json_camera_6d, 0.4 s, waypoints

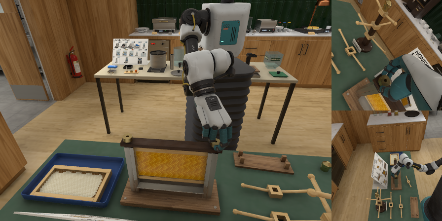R 142 89 538, 2 87 50, 35 46 -82, 22, tips 13 27 124, 24 65 125, 7 64 125, -10 40 62, -21 39 56. Base. Camera 599, -2 -86 -50
{"arm": {"position": [0.142, 0.089, 0.538], "rotation": [0.937, -0.192, 0.292, 0.348, 0.461, -0.816], "gripper": 0.022, "thumb": [0.013, 0.027, 0.124], "index": [0.024, 0.065, 0.125], "middle": [0.007, 0.064, 0.125], "ring": [-0.010, 0.040, 0.062], "little": [-0.021, 0.039, 0.056]}, "base": [0.000, 0.000, 0.000]}

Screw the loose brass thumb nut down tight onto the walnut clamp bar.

{"arm": {"position": [0.144, 0.088, 0.538], "rotation": [0.841, 0.255, -0.477, -0.540, 0.434, -0.721], "gripper": 0.007, "thumb": [0.018, 0.049, 0.117], "index": [0.022, 0.055, 0.122], "middle": [0.006, 0.054, 0.121], "ring": [-0.010, 0.041, 0.058], "little": [-0.021, 0.040, 0.053]}, "base": [0.000, 0.000, 0.000]}
